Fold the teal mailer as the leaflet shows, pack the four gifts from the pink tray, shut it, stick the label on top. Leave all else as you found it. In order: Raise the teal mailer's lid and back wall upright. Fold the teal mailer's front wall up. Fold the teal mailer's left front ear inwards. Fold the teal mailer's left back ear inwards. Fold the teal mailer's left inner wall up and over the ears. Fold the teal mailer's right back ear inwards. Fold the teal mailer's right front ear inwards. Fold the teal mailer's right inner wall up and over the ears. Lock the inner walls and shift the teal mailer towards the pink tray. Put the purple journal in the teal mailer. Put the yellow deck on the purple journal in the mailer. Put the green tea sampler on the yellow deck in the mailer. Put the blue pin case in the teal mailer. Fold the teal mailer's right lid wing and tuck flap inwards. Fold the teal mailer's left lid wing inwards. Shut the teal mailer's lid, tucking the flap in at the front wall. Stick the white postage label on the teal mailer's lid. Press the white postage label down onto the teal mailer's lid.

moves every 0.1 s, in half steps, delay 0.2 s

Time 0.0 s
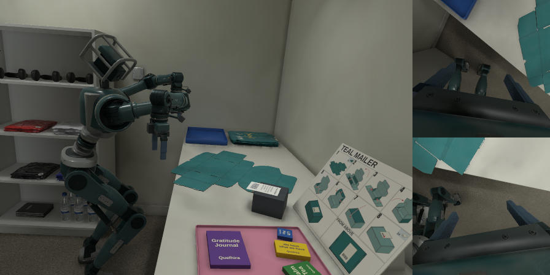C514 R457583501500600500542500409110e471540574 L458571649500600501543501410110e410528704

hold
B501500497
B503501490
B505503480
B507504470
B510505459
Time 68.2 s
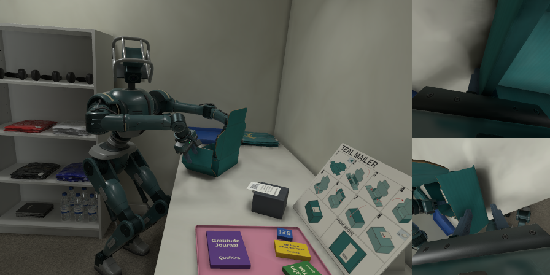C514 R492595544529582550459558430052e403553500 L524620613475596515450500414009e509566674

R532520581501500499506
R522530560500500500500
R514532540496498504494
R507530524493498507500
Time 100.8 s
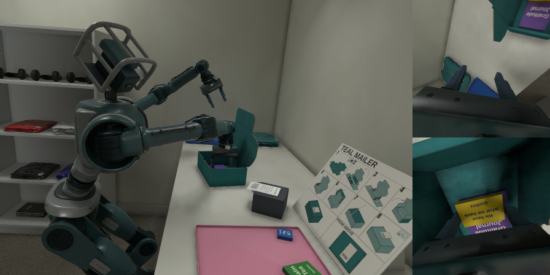C514 R526617549500600500404500474092e501550479 L521546616548587513417550477064e435541627

R499500499500500500510
R496500499500500500508
R494500497
R497492497500498500500
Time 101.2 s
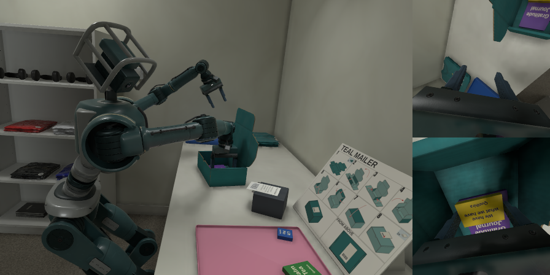C514 R526617549500600500404500474100e501550479 L520546616548587513417550477064e435541627

R499452499
R500412497
R502404484
R504422465500500500497
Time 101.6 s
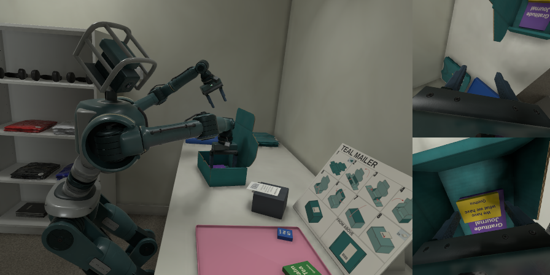C514 R526607548500600500404500473100e501544477 L520546616548587513417550477064e435541627

R512456432e513460431
R518482404500498500500
R518496390
R519498388
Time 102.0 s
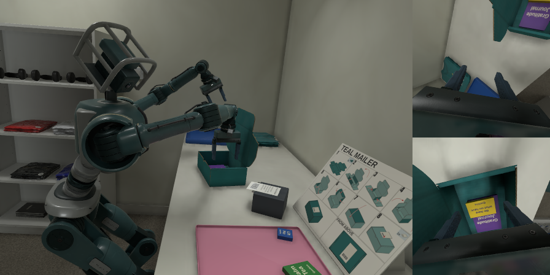C514 R528596535501600500404501472097e504536464 L520546616548587513417550477064e435541627

R521498390499498501500
R522498391
R525500391500498500500
R526500390500498500500e486498409
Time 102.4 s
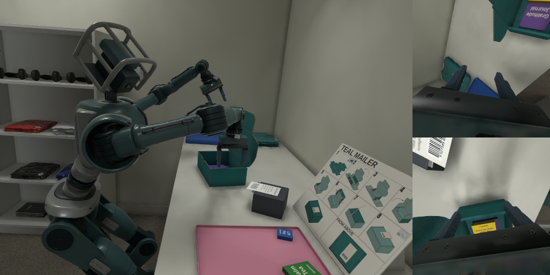C514 R532596511501600500404501471097e505535441 L520546616548587513417550477064e435541627

R529500393499498501500
R532500393499498501500
R532500393
R533500391500498500500
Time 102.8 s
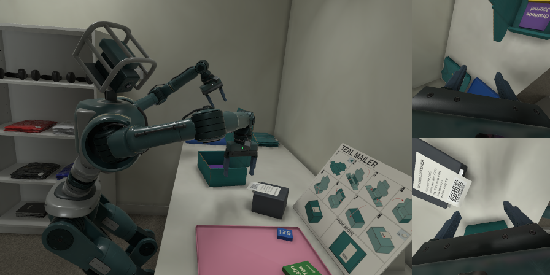C514 R539596488500600500405501469097e502536422 L520546616548587513417550477064e435541627

R535500393 L500500500
R535502393499498501500e473506448
R533500394499498501500
R533498394500498500500
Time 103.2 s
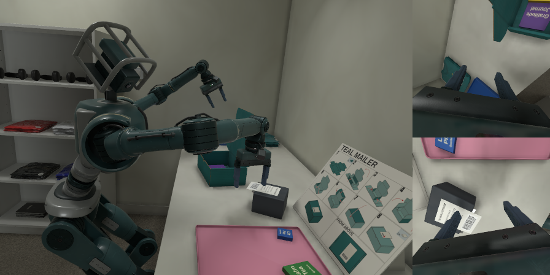C514 R546596464500600500405500468097e496538408 L521546616548587513417550477064e435541627

R535500393500498500500
R533502394
R533500397500498500500
R535500396
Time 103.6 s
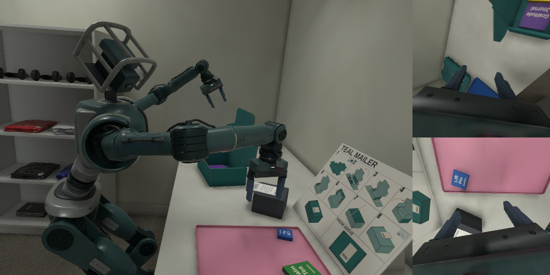C514 R554596441500600501406500467097e491541399 L521546616548587513417550477064e435541627

R535500393499498499500
R533500394499498499500e497502494
R533500394
R535504398500498500500
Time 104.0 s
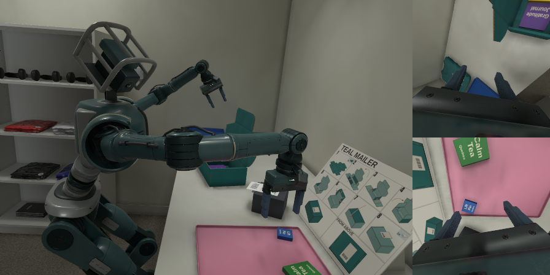C514 R561596418500600501406500465097e489543396 L521546616548587513417550477064e435541627

R530520411
R525540425499498499500
R517570446499496499500
R513586465
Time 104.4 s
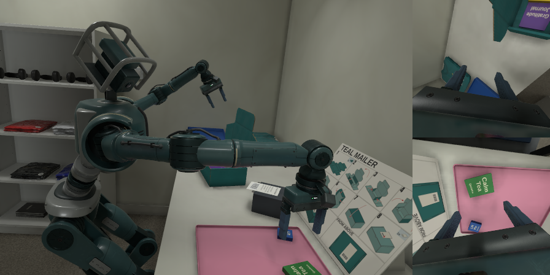C514 R568600399500600501407500464097e493547399 L521546616548587513417550477064e435541627

R506560483
R501520496
hold
hold
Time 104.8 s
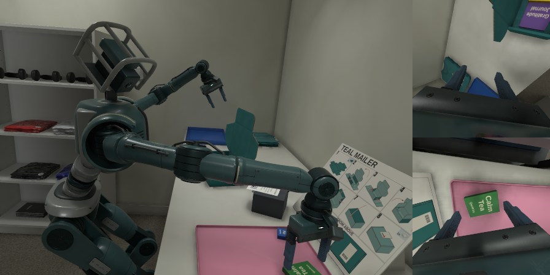C514 R569612394500600501407500463097e495553401 L521546616548587513417550477064e435541627

hold
hold
R499516499
R497534497500502500500
R499538499
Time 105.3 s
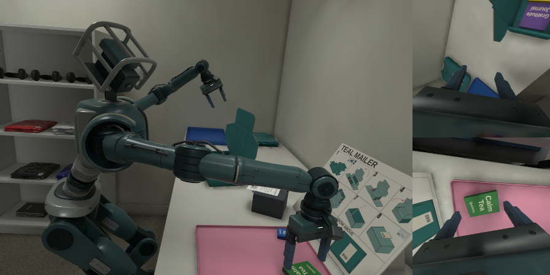C514 R569613394500600500407500463097e494553401 L520546616548587513417550477064e435541627

R499532501
R500518500
hold
R500500500
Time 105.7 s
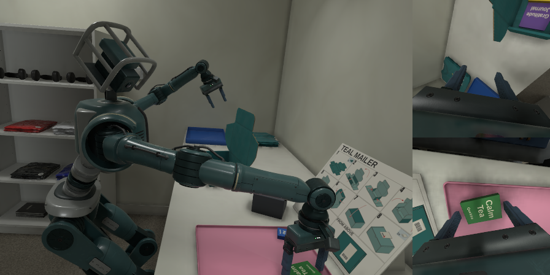C514 R569620394500600500407500464097e495556400 L521546616548587513417550477064e435541627

R500500500500500500479
R500500500
hold
hold
